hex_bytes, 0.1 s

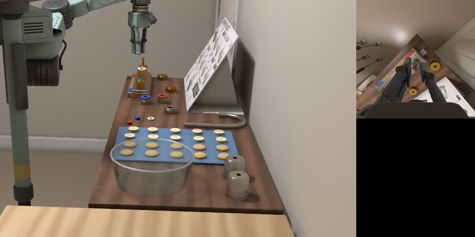R -133 432 2059, 0 100 0, 70 0 71, 20. Base. Camera 558, 2 33 94, 100 -5 0

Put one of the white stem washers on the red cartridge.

7BB7FB80C800800800DFF800800800
